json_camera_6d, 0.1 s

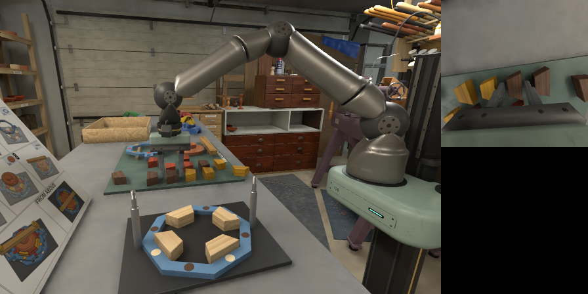R -145 77 689, -1 96 27, -98 4 -19, 42. Base. Camera 293, 1 -96 -27
{"arm": {"position": [-0.145, 0.077, 0.689], "rotation": [0.197, 0.262, -0.945, -0.980, 0.041, -0.193], "gripper": 0.042}, "base": [0.000, 0.000, 0.000]}

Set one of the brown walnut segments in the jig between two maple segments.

{"arm": {"position": [-0.145, 0.077, 0.689], "rotation": [0.197, 0.263, -0.944, -0.980, 0.040, -0.194], "gripper": 0.018}, "base": [0.000, 0.000, 0.000]}
